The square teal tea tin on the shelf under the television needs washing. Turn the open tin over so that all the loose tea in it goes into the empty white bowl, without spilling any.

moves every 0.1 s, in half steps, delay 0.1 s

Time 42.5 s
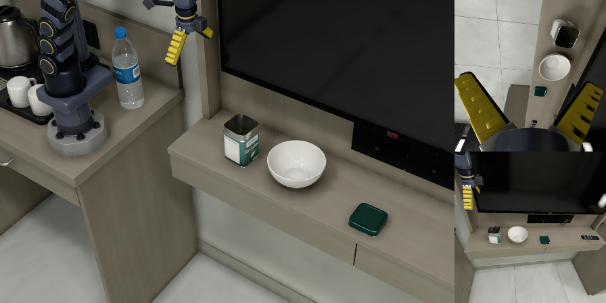C542 R474703559501600500558500581088e431646581

hold
R500508500504502500500
R500518500511508500500
R502532499518514502500
R502546499527520504500
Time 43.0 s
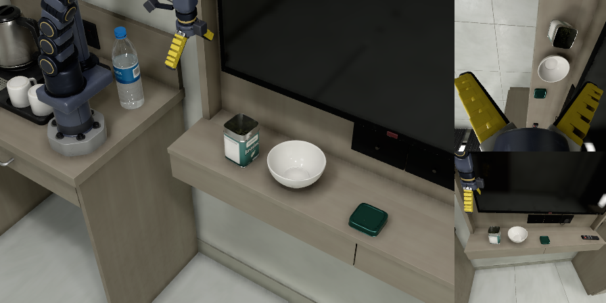C542 R474706559501600505561495579088e432647580

R502558499536526503500
R501568497540532504500
R502574499543534505500
R504576499545534504500
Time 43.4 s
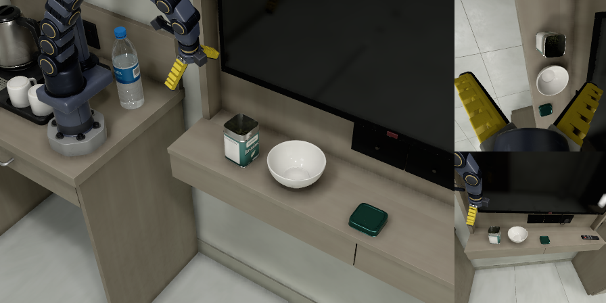C542 R474720558501595532577478560088e434655567

R504574499546534503500
R504576499546534503500
R504576499545534504500
R504576500545534504500
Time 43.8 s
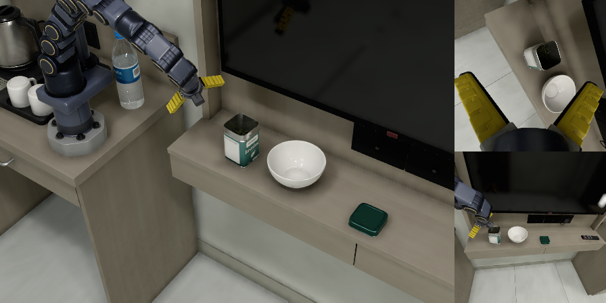C542 R475736558511578562589465528088e435670551

R505576502545534504500
R505578502545534504500
R508576503546534503500
R510576505546534503500
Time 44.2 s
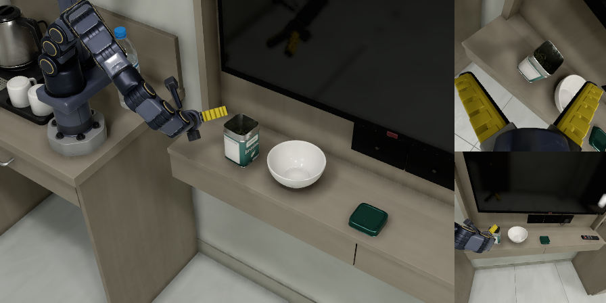C542 R476754558527553580593465492088e433691539

R512576508545534504500
R513574512545536504500
R519570516545534504500
R523566519543532505500
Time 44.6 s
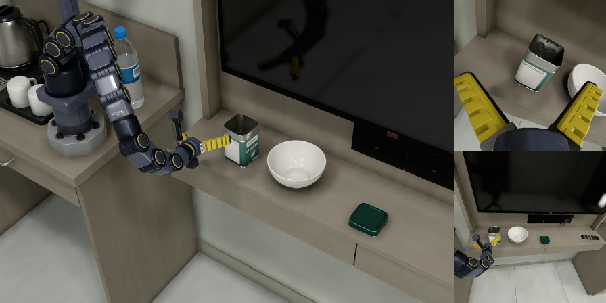C542 R479770561548525584587478457088e432716534

R524556523538530504500
R525542527534526504500
R522526524525520503500
R515514518518514502500
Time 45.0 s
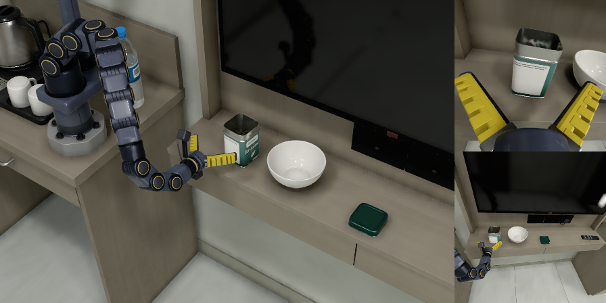C542 R484781566564504577577495436088e435735537

R511506511511508500500
hold
R501500502
hold
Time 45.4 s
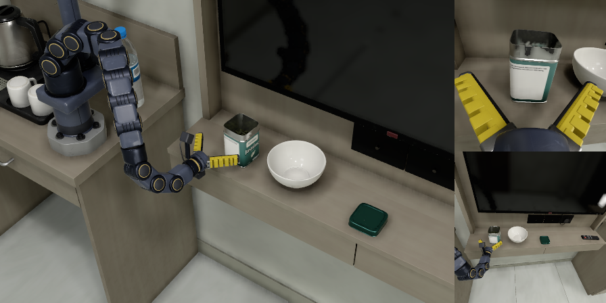C542 R486783568568500573573500432088e436739539

hold
R506500504500498500500
R517498511
R527498520500496500500
R532498526500496500500
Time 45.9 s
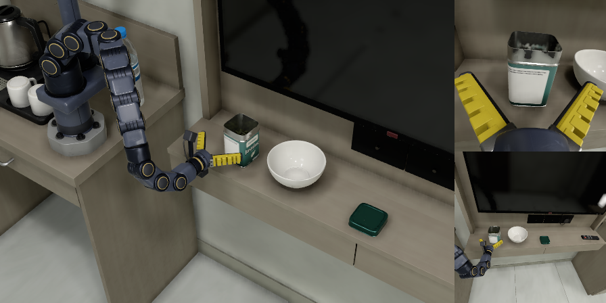C542 R489782569567500574574500433088e438739540

R530498527500496500500
R525498525
R520500518
R514500514
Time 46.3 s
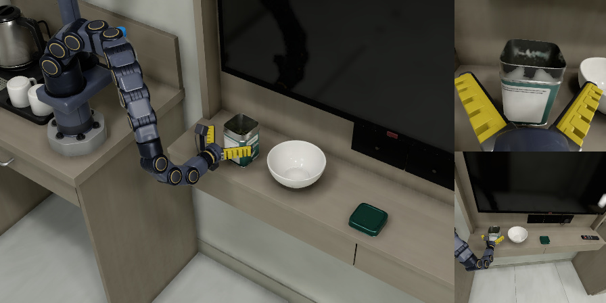C542 R495782575565499576576500435088e444739543

R507500508
R503500503
hold
R500500500500500500460
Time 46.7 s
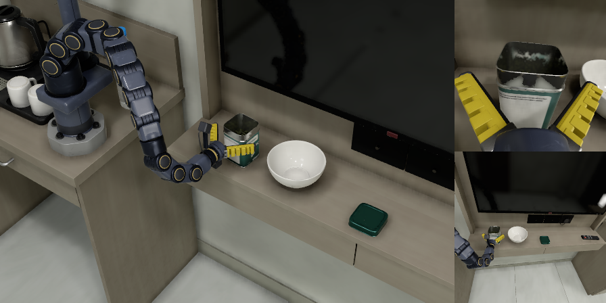C542 R496782577565500576576500435088e445738545

R500500500500500500460
R500500500500500500460
R500500500500500500460
R500500500500500500490
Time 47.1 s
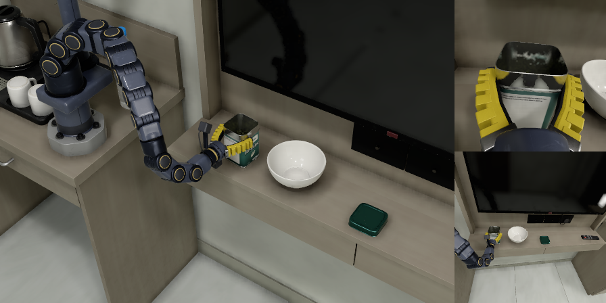C542 R496782577565500576576500435064e445738545

R500500500500500500490
R500500500500500500490
hold
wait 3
R500498500495500504500
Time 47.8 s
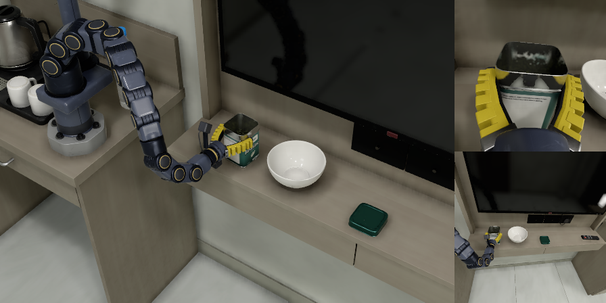C542 R496782577565500576576500435064e445738545

R500494500490500508500
R500490500485500512500
R500486500482500515500
R498486501481500518500
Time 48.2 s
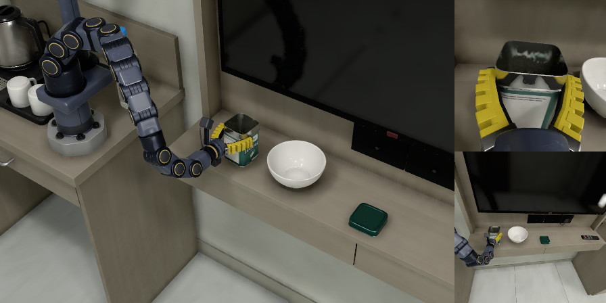C542 R496781576565509575575500434064e444733544

R500486500479500519500
R501482497481500516500
R500474496484502515500
R505460491489506511500
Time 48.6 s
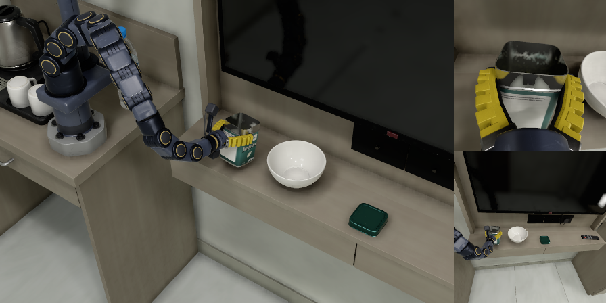C542 R496778576563528572575500434064e443721543

R509448486493508505500
R516438474498514501500
R522434463500520500500
R531438453497524497500
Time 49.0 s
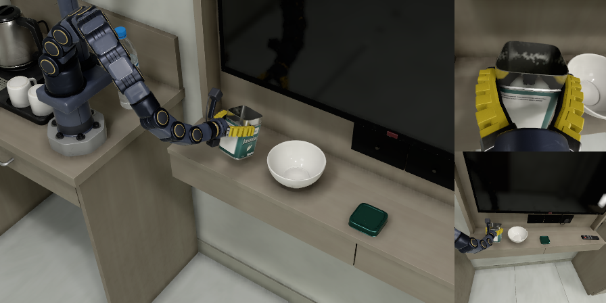C542 R498767573566536566570500429064e439709543

R539446446493526494500
R544456442487524490500
R548466441479520485500
R548476442476518482500
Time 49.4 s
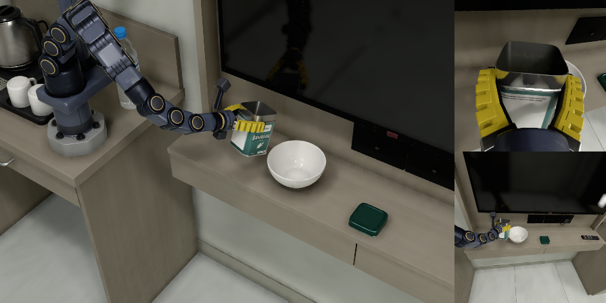C542 R507755562579536550556493418064e436701544

R547486445474514482500
R547496449471512481500
R546506454469508482500
R544516459467506483500
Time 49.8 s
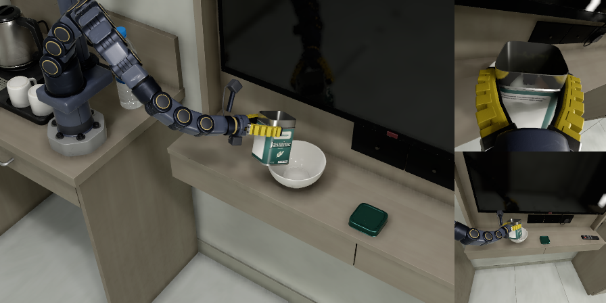C542 R517752549588532534544469416064e440703546

R542526464467504483500e541544516
R537532473469502482500e541550516
R534536476470500484500
R528536483473498487500
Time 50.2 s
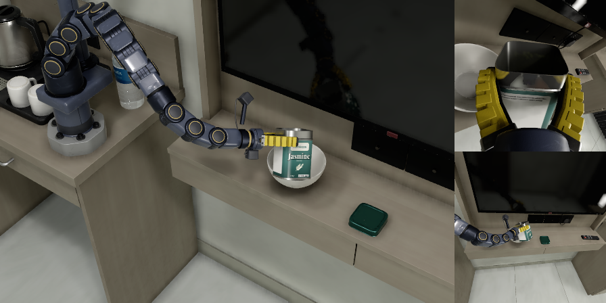C542 R527756541593527525536445425064e448712550

R521534488479498489500
R516532492481498490500
R513528495484498493500
R510518498489498494500
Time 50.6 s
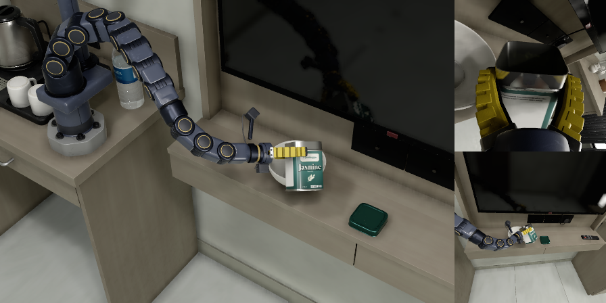C542 R532764538595522522531430436064e455724554

R506512498492498497500
R502506499
R500502500497500499500
hold
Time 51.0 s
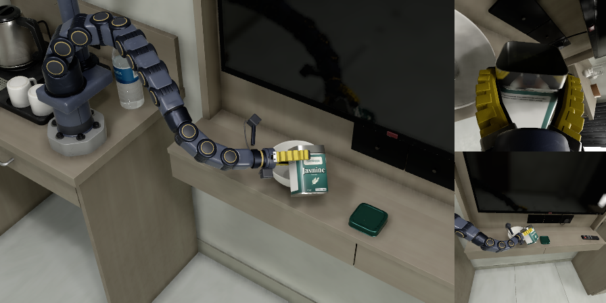C542 R533767538595521522530425441064e457729555

hold
hold
hold
hold
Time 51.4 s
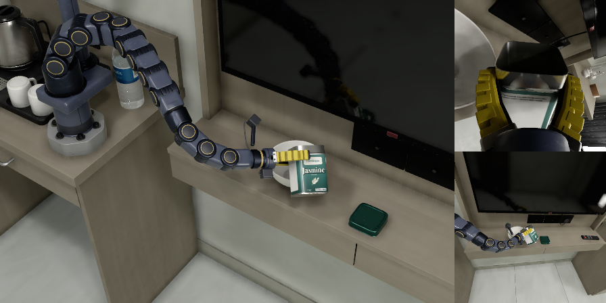C542 R533767538595521522530425441064e457729555

R500502500495500498500
R501504502489498494500
R499506503484496491500
R500508504477494490500e501514502
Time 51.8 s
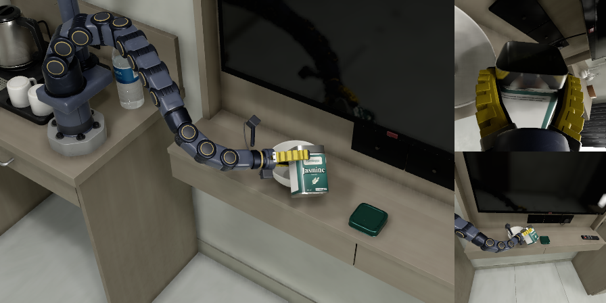C542 R533767538596519522529422444064e457731556

R501506508471494486500e503512501
R500506506468494485500e500510500
R499504509467494487500e500504500
R498502507465496488500e500500500
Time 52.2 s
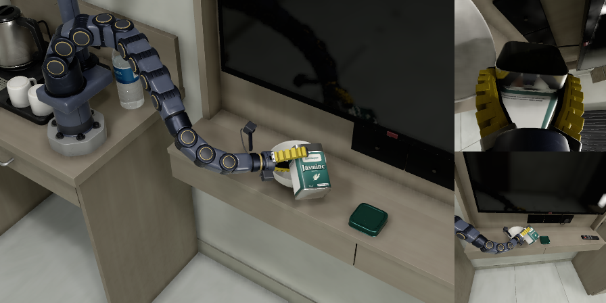C542 R533769539596515522522410463064e457734556

R498500507468496489500e500498500
R498500507470496490500e500498500
R498500507471496492500e500500504
R498500507474496493500e500500504
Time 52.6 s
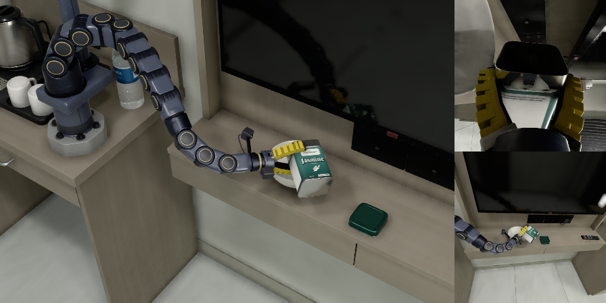C542 R533770541597512522515402486064e457734556

R498500507476496494500e498496501
R498498507476498494500e499496503
R498500507476498494500e499496503
R499502509476496494500e500496500
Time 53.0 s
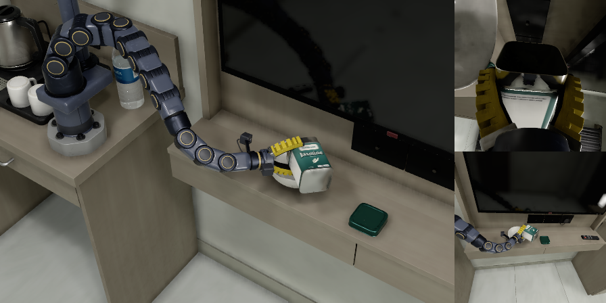C542 R533769543597511522510401505064e456733557

R499502509476496494500e501496502
R499502509477498496500e498496501
R499500509479498495500e498494501
R499500509478496494500e498496501
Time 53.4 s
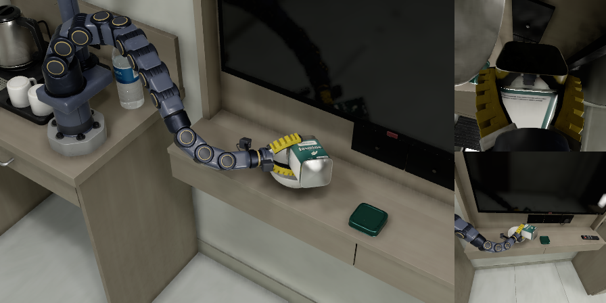C542 R532770545597512522506403523064e456732557

R498498507476496494500e498496501
R498500507476498494500e497494499
R499500509476498494500e498496501
R497500510477496496500e498496501
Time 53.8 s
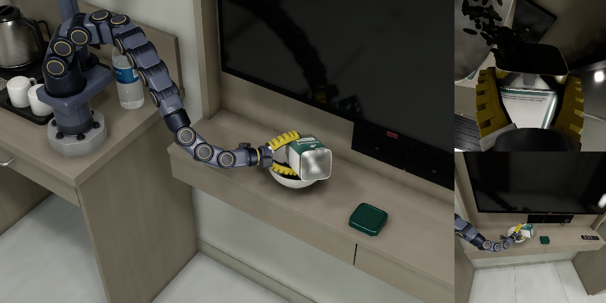C542 R532770546597511522502408540064e456731557

R497502510477496496500e497494499
R499502509477498496500e498496501
R499504509477498496500e499496503
R497504510474496495500e500496500
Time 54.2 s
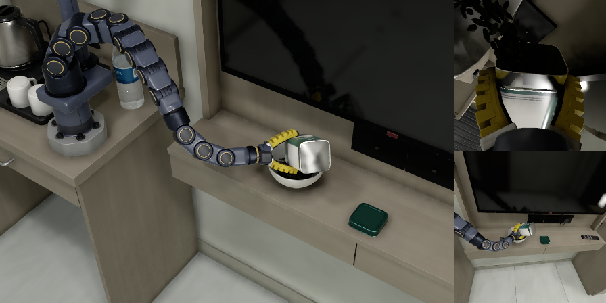C542 R532771548597512522498417555064e456730557

R497504510473496496500e499498503
R497504510470496495500e500498504
R498506511467496493500e501498502
R498508511467496493500e499498498
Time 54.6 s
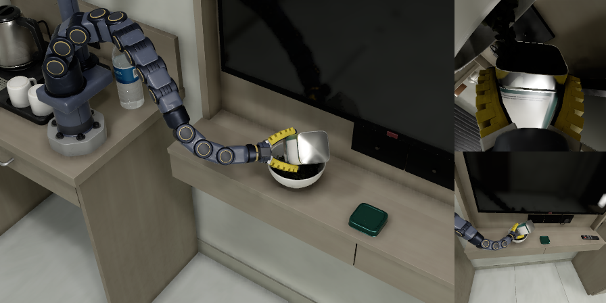C542 R531772551597513522493430571064e456729558

R498508511470496495500e499498498
R497506508474496495500
R498502505481496497500
R500502504489498498500
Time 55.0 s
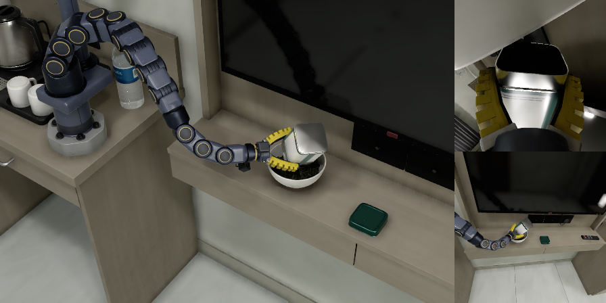C542 R530773553597513522488449585064e455729558

hold
hold
hold
R496494501510502503500
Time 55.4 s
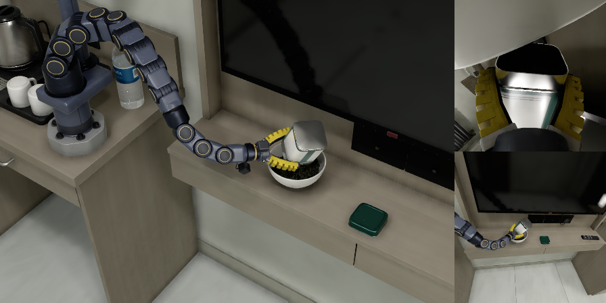C542 R530774553596514522486453587064e455730559

R490490502523502504500
R483482505539502506500
R475478508553504509500
R468474511565502513500
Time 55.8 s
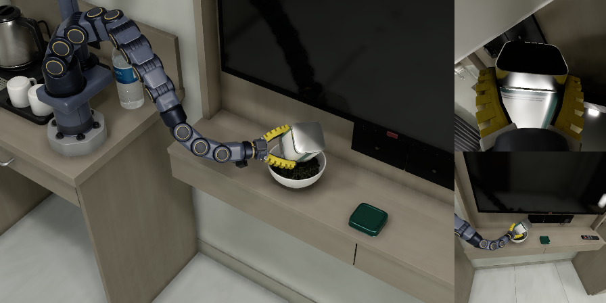C542 R528771554596513523490439578064e453727556

R464468512572498513500
R460470518575494516500
R458472519576492518500
R457474521575490522500
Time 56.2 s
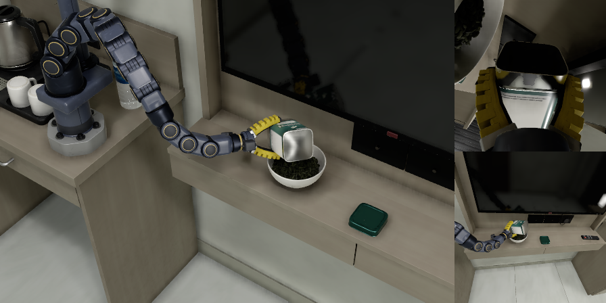C542 R520765557595510529499407536064e446720549

R457476523574488525500
R460482524572486525500
R462484523570484526500
R463488525570482531500
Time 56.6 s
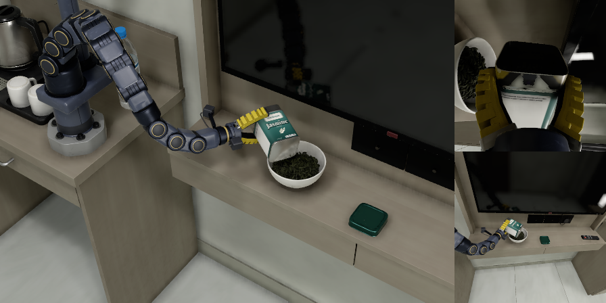C542 R511760562590508542517403482064e440715543

R465494526569482533500
R468500528566482537500
R470508529565480539500
R474516527564480542500
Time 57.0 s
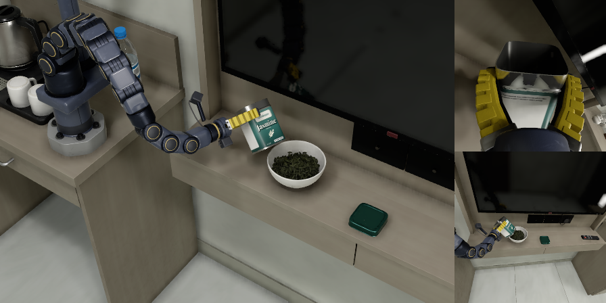C542 R503759568582504557544432442064e439714540

R478526526561480545500
R480546527556480545500
R482560526548482541500
R488566518528486528500
